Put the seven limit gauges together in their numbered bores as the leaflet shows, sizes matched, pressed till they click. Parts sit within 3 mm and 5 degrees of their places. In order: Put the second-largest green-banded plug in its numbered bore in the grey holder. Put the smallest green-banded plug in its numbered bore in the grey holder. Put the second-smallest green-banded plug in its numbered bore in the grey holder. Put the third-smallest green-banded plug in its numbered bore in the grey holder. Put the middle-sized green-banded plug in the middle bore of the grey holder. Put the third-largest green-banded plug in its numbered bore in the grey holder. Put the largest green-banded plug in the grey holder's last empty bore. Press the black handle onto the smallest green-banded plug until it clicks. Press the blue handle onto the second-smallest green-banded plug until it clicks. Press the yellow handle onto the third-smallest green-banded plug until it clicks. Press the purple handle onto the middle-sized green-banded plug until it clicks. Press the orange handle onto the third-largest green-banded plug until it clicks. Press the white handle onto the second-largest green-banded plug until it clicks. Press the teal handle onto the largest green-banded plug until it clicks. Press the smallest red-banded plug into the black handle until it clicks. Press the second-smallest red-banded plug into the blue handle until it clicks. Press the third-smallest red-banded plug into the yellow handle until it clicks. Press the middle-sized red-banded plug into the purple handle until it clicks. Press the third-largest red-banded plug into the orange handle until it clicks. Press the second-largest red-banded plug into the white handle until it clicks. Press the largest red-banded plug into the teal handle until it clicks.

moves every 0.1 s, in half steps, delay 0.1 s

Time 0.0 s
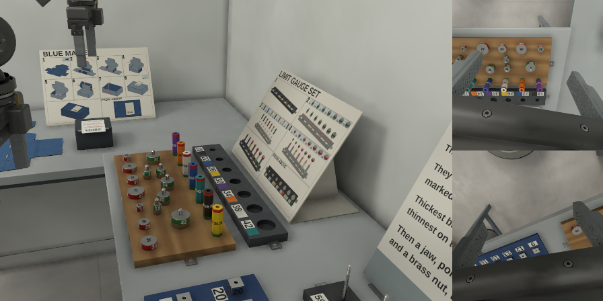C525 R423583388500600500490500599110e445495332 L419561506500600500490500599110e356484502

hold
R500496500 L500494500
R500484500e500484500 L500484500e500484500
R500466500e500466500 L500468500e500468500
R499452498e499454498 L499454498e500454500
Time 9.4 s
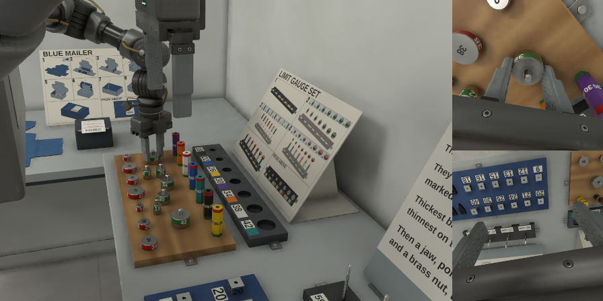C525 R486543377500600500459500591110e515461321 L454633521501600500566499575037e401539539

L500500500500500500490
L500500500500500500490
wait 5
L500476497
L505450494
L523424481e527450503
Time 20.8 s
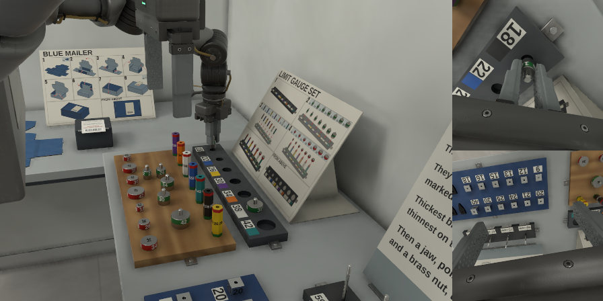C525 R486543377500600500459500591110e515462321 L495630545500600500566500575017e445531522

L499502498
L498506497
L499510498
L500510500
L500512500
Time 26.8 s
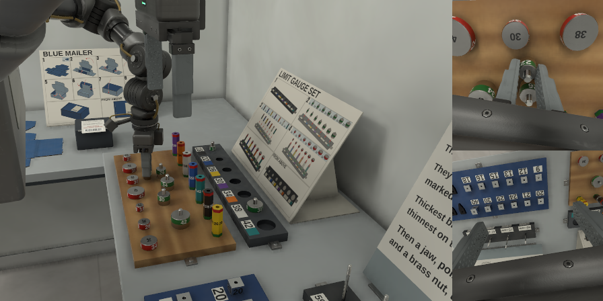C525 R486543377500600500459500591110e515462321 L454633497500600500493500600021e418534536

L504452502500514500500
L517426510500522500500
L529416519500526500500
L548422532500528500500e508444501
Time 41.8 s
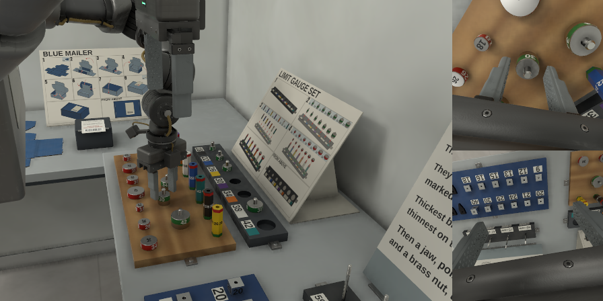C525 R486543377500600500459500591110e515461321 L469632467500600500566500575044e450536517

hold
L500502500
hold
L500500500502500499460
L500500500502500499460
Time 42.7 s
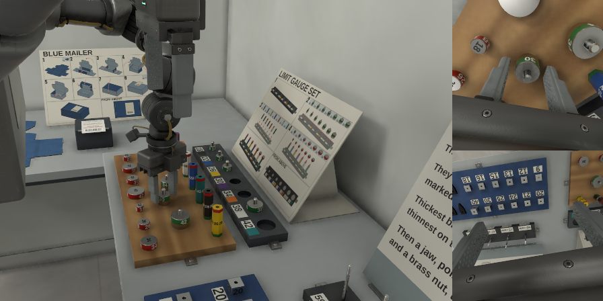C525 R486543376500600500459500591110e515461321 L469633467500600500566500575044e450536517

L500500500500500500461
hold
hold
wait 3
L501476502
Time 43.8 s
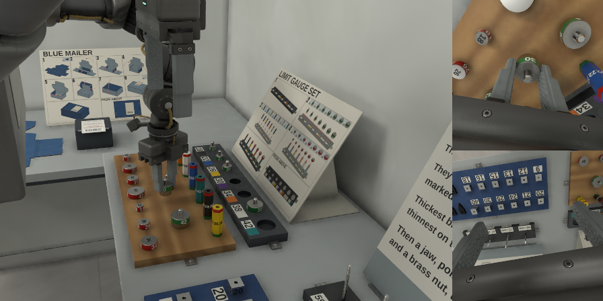C525 R486543377500600500459500591110e515461321 L472622469500600500566500575029e450526519

L575442549e497448502
L587466555e503466498
L592484559
L594504561
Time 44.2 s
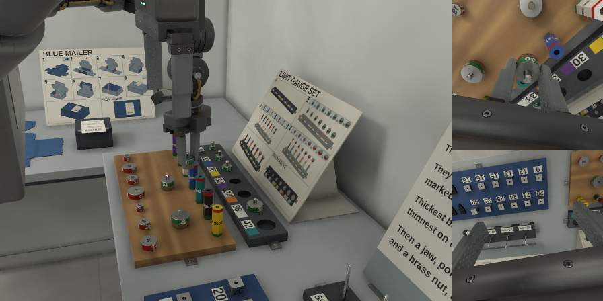C525 R486543377500600500459500591110e515461321 L488612479500600499566501575029e450518519

L591520560
L584540555
L575556549
L554564537
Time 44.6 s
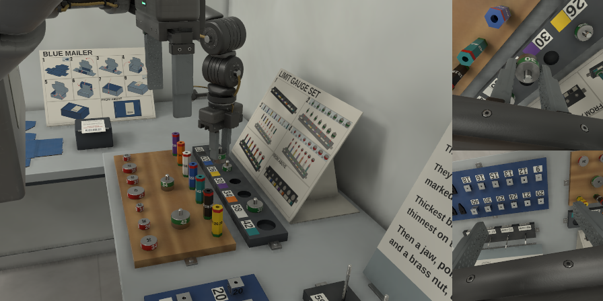C525 R486543377500600500459500591110e515461321 L506617491499600499566501575029e457523513

L535562524
L515550511
L505536504
L500518500
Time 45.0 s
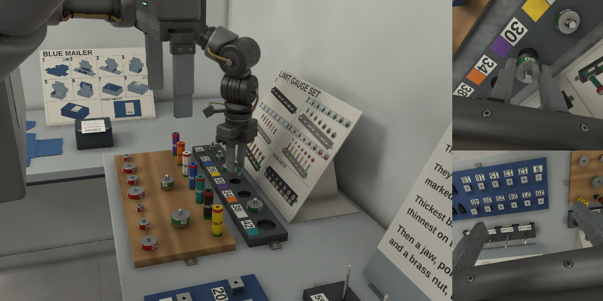C525 R486543377500600500459500591110e515461321 L512629495500600500566500575029e460531508

hold
hold
L500500500
L500504500e505498496
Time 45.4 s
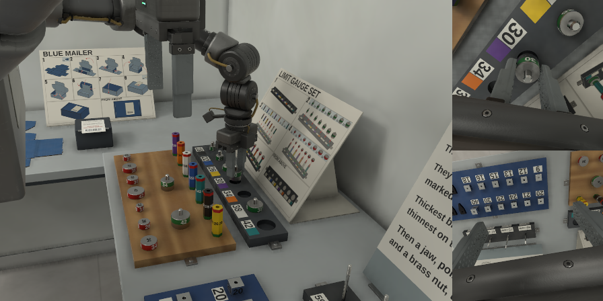C525 R486543377500600500459500591110e515461321 L512630495500600500566500575029e460531508

L499508498e502496496
L499510498e500502497
L500510500
L500510500
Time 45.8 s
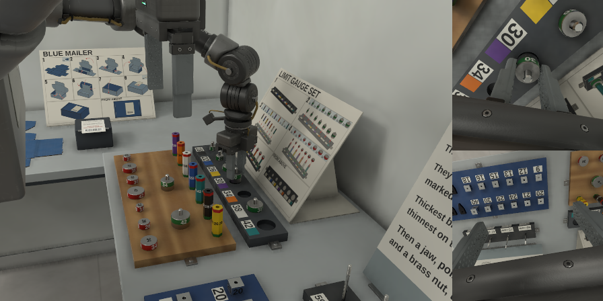C525 R486543376500600500459500591110e515461321 L512633495500600500566500575029e461532507

L500510500
L499510498
L500510500
L500510500
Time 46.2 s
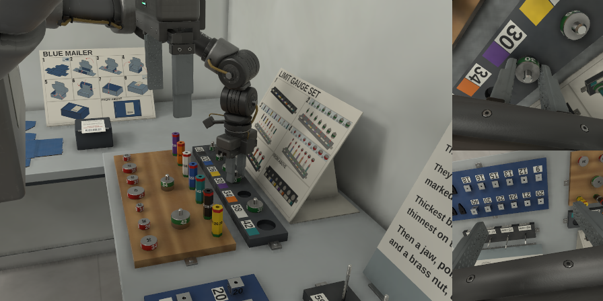C525 R486543377500600500459500591110e515461321 L512635495500600500566500575029e461534507

L500508500
hold
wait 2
L501500502
hold
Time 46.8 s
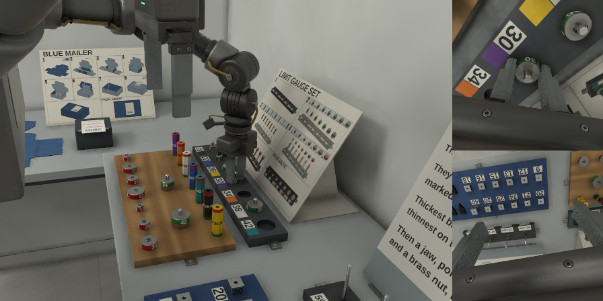C525 R486543376500600500459500591110e515461321 L512635495500600500566500575029e461534507

hold
hold
L500500500
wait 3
L500500500500500500513
hold
hold
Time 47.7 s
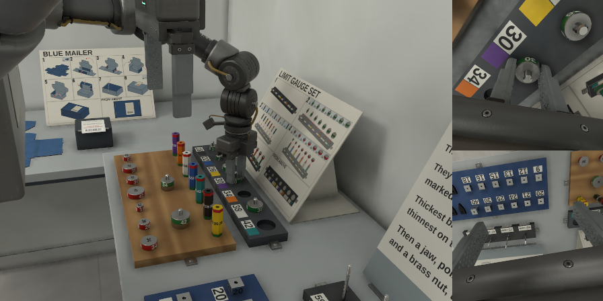C525 R486543376500600500459500591110e515461321 L512635495500600500566500575034e461534507

hold
hold
hold
L499478498
L493452498500500500506
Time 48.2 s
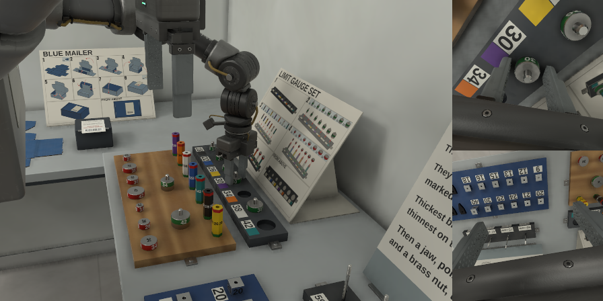C525 R486543377500600500459500591110e515461321 L512634495500600500566500575042e461533507

L476426495
L453414490
L427422484
Re500500500 L408440478e443456554
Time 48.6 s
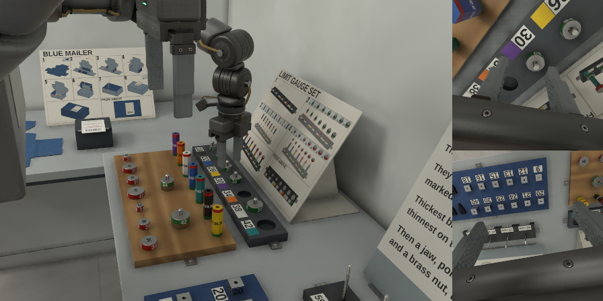C525 R486543376500600500459500591110e515461321 L504618493501600500566500575048e454523516

L395466475e440472554
L390484474e443486544
L390506474
L394524476
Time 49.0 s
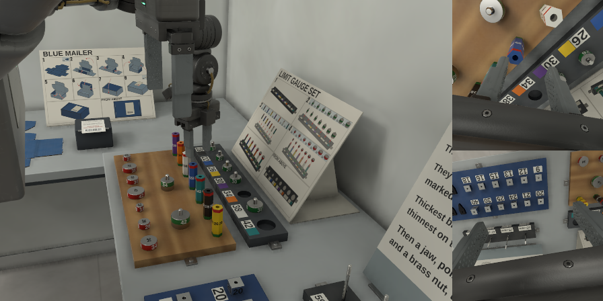C525 R486543376500600500459500591110e515462321 L482614488501600500566499575048e442519525

L416542480
L439550485
L467546492
L486532498
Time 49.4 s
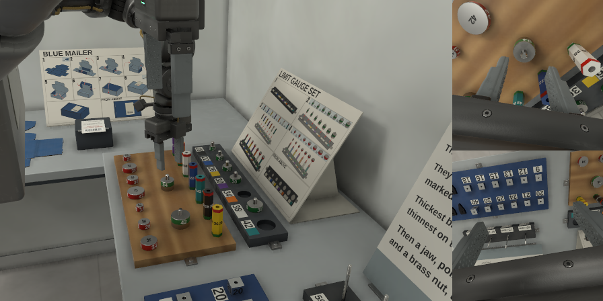C525 R486543377500600500459500591110e515462321 L469623485500600500566500575048e437527528

L497518500
hold
hold
hold
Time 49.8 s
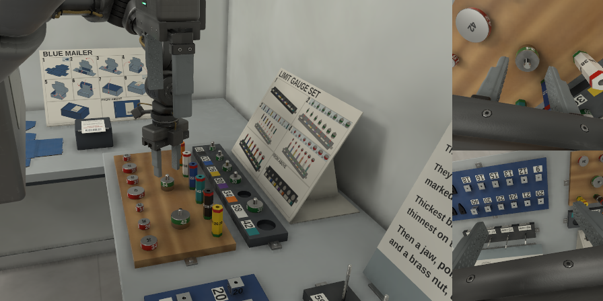C525 R486543376500600500459500591110e515461321 L469625485500600500566500575048e437528528

L500510500
L500522497
L500532497
L500536500
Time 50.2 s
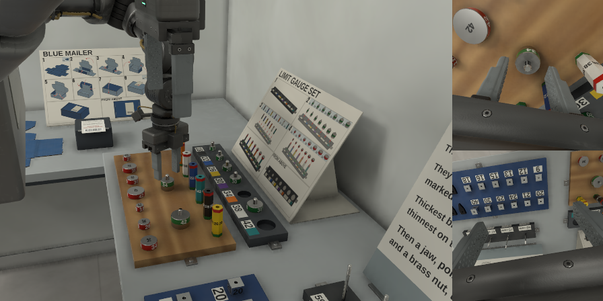C525 R486543377500600500459500591110e515461321 L469629484500600500566500575048e437531527

L498528501
L500516500e502504499
L500506500
hold
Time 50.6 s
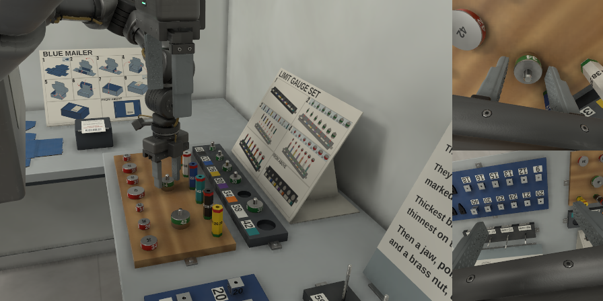C525 R486543377500600500459500591110e515461321 L469633485500600500566500575048e438533527

hold
L500498500500500500460
L500498500500500500460
L500500500500500500460
L500500500500500500460
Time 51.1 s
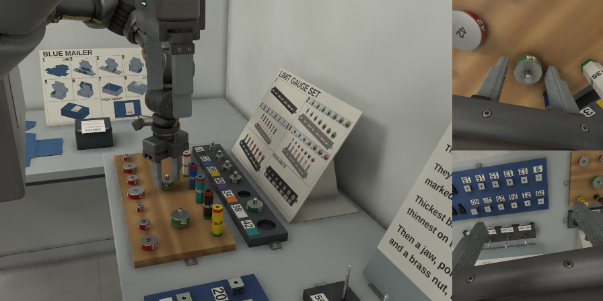C525 R486543377500600500459500591110e515461321 L469633484500600500566500575036e438533527

L500500500500502500490
L500500500500502500490
L500500500500500500490
hold
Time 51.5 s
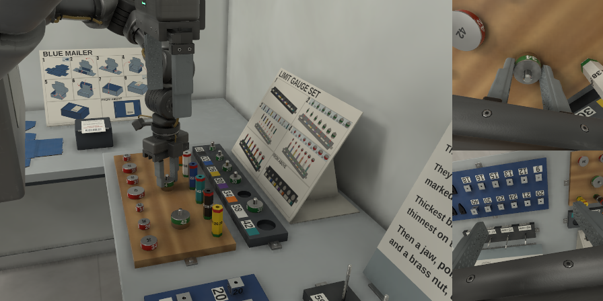C525 R486543376500600500459500591110e515461321 L469633484500600500566500575033e438533527

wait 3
L502476499
L504448499
L516418498
L528406494500500500500
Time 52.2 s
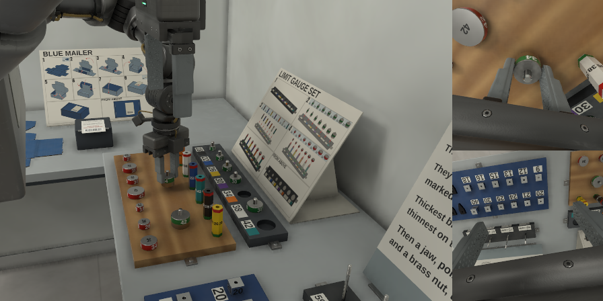C525 R486543377500600500459500591110e515461321 L469627484500600500566500575033e438527528

L554408493
L579430490e543448471
L599462487e560468456
L608490486e569486445
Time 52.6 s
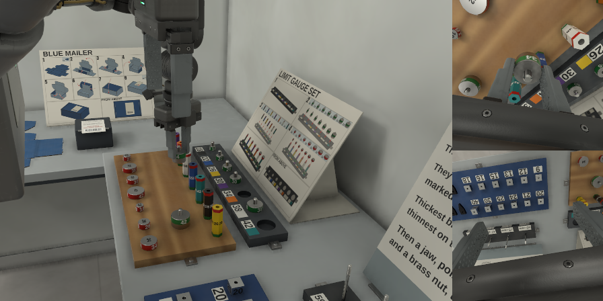C525 R486543377500600500459500591110e515461321 L481610483500600500566500575033e446517522

L611516486
L605534485
L598552488
L591562489
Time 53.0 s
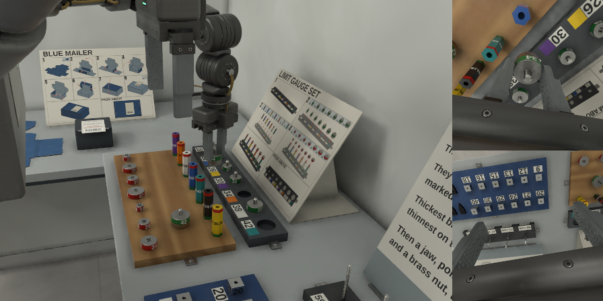C525 R486543377500600500459500591110e515461321 L504614480499600499566501575033e460521509

L570564491
L550560494
L529546499
L513534501
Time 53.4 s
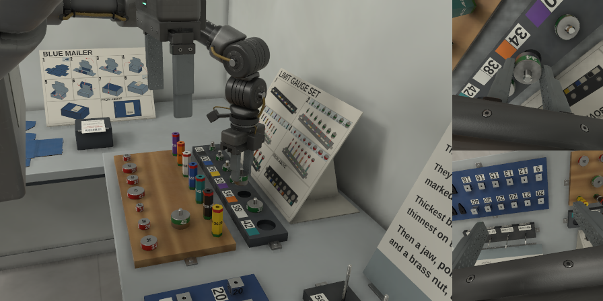C525 R487543376500600500459500591110e515461321 L517627478499600500566501575033e467530499

hold
L498506501
hold
hold
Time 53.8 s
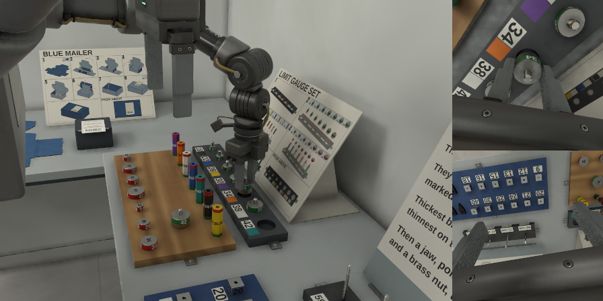C525 R486543377500600500459500591110e515461321 L518630479500600500566500575033e468532498

L500500500
L498504501
L498508501
L500510500
L499510498
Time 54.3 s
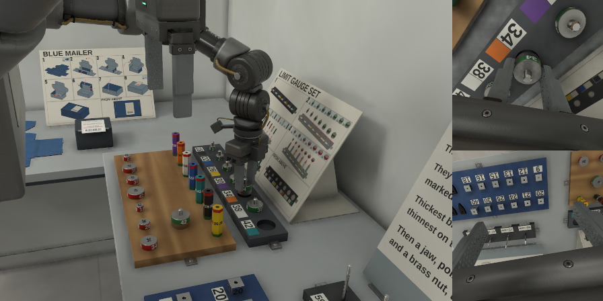C525 R486543377500600500459500591110e515461321 L518631479500600500566500575033e468533498

L499510498
L500510500
L500510500
L500510500
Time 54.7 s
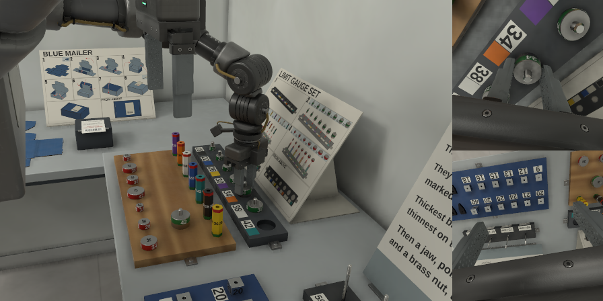C525 R486543376500600500459500591110e515461321 L518634479500600500566500575033e468535497

L500508500
hold
hold
L500502500500500500513
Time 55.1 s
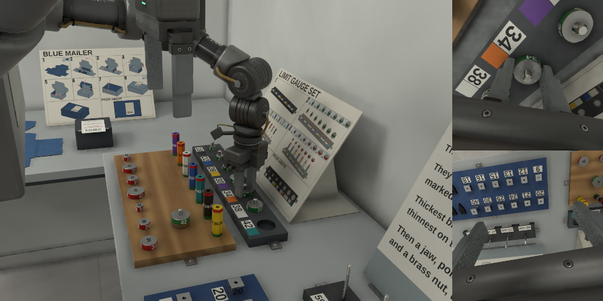C525 R486543376500600500459500591110e515461321 L518635479500600500566500575033e468535497

hold
hold
hold
hold
hold
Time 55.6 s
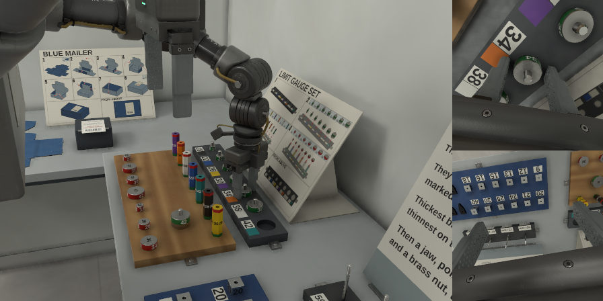C525 R486543376500600500459500591110e515461321 L518635479500600500566500575046e468536497

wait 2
L496476498
L494452495e496462515
L481428481e492444523
L464422467500500500510
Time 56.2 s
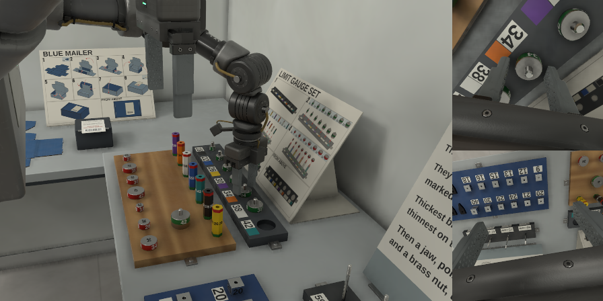C525 R486543377500600500459500591110e515461321 L517629478500600500566500575046e467529500

L447426452
L435438441
L429454436e493452508
L425466431e500454500
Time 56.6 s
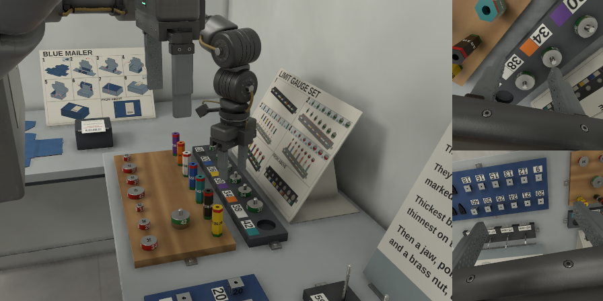C525 R486543376500600500459500591110e515461321 L506615468501600500566499575056e464520504

L421480426
L419492426
L421514429
L429534436
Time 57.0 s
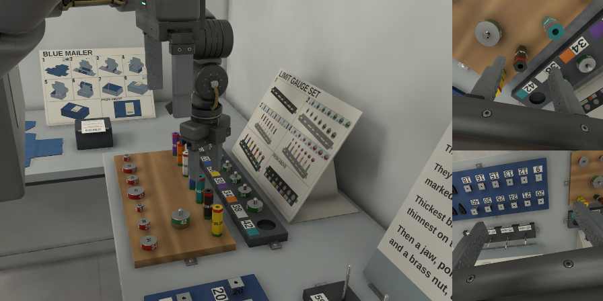C525 R486543376500600500459500591110e515461321 L491612453501600500566499575056e466519502

L450552455
L474556474
L490548490
L496534498e502518496
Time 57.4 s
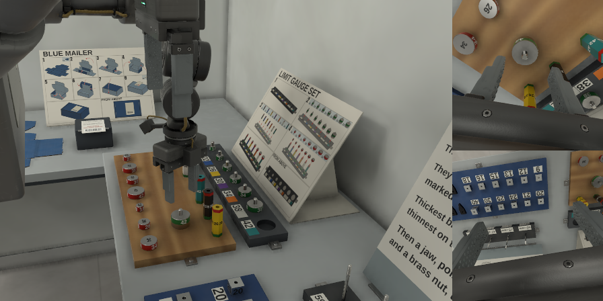C525 R486543376500600500459500591110e515461321 L482622445500600500566500575056e468528498

L498518501e502504496
Le500502500
hold
hold
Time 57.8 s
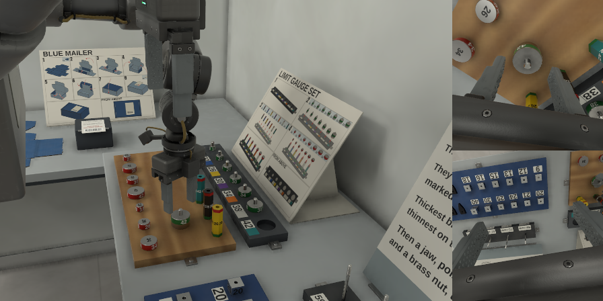C525 R486543377500600500459500591110e515461321 L481625445500600500566500575056e469529497

L500510500
L500522500
L499534498
L499536498
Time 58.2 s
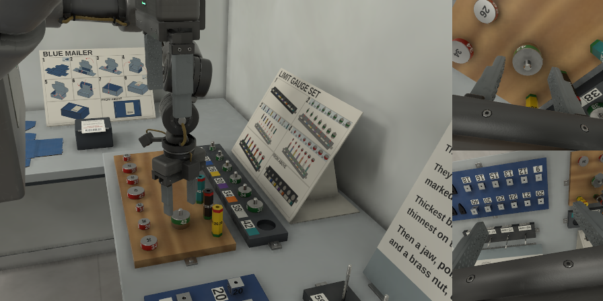C525 R486543376500600500459500591110e515461321 L481628445500600500566500575056e468532497

L502528499
L500516500
L500506500
hold
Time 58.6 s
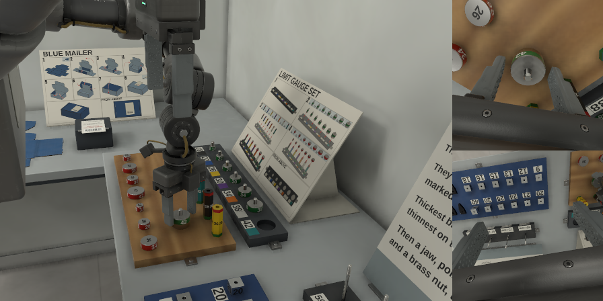C525 R486543376500600500459500591110e515461321 L482633445500600500566500575056e468536497

hold
L500500500500500500460
L500500500500500500460
L500500500500500500460
L500500500500500500460
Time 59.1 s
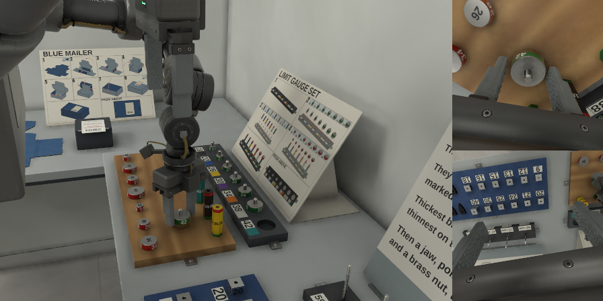C525 R486543376500600500459500591110e515461321 L482633445500600500566500575042e468536497

L500500500500500500490
L500500500500500500490
L500500500500500500490
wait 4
L500476500
L503450500
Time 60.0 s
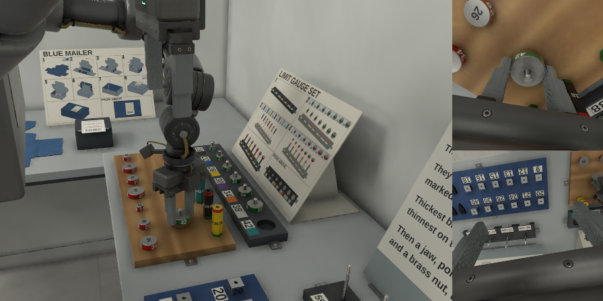C525 R486543377500600500459500591110e515461321 L481632445500600500566500575041e468535497

L514420499
L527404500e506420501
Re500500500 L552410500e509422491
L573430499e512426479
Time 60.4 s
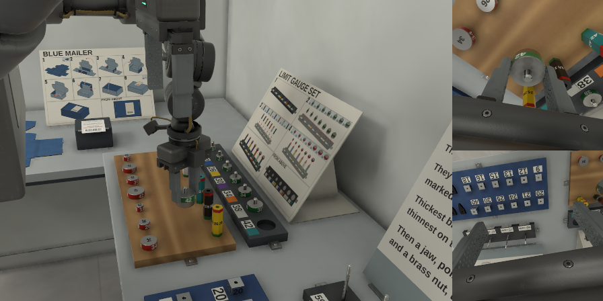C525 R486543377500600500459500591110e515461321 L487615445500600500566500575041e469521497

L593462499e519446461
L607490501e525474450
L607516501e529508444
L603534502e528528447
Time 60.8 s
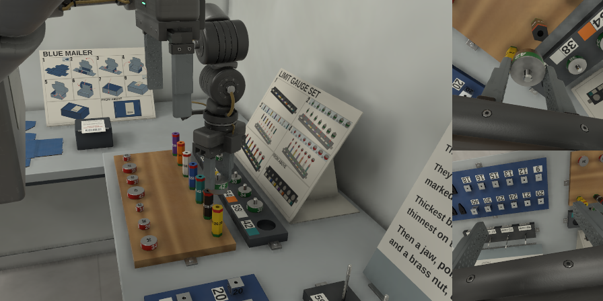C525 R486543376500600500459500591110e515461321 L507611445499600500566501575041e474515488

L596552502e528548440
L587562501e526558434
L569560499
L552554500
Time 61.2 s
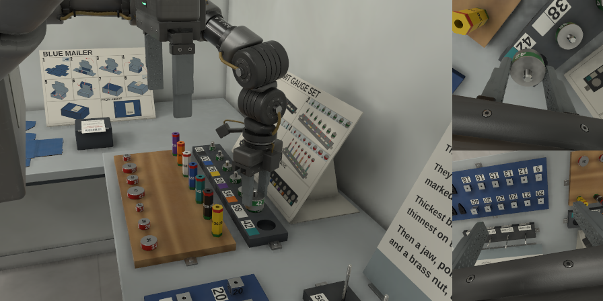C525 R486543377500600500459500591110e515461321 L525623445499600500566501575041e479525475

L530544500
L513530501
L503516500
hold
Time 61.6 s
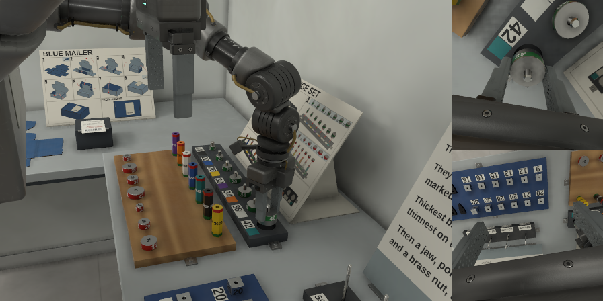C525 R486543377500600500459500591110e515461321 L530630445500600500566500575041e481531469

hold
hold
hold
L498502501
L497506502
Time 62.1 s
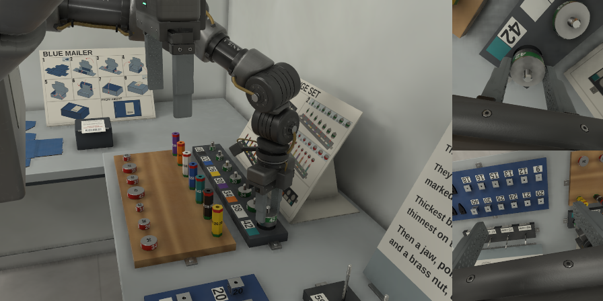C525 R486543376500600500459500591110e515461321 L530630445500600500566500575041e481531469

L497510500
L498510501
L500508500
L500508500
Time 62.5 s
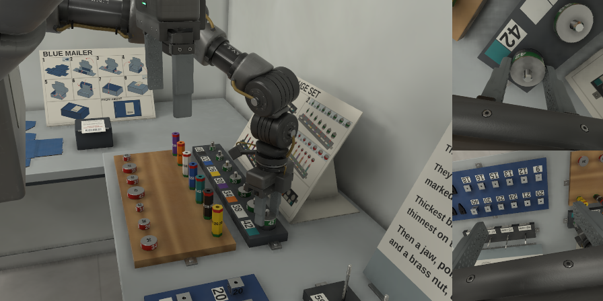C525 R486543377500600500459500591110e515461321 L529633446500600500566500575041e480533469

L499510498
L500510500
L500510500
hold
